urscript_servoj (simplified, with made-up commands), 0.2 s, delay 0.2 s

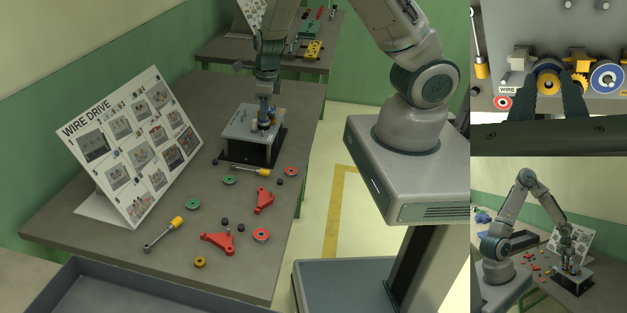R joints -3 36 -45 127 49 34 114, 392 -225 139, 3 -1 -100, -22 -97 0, 25. Torso joints 595. Base. Camera 511 746 677, -2 -81 -58, -100 4 -1
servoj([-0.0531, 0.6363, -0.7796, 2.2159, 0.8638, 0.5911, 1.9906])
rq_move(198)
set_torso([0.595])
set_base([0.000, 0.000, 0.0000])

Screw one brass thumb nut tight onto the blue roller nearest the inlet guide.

servoj([-0.0538, 0.6533, -0.7837, 2.2021, 0.8512, 0.6130, 2.0043])
rq_move(163)
set_base([0.000, 0.000, 0.0002])
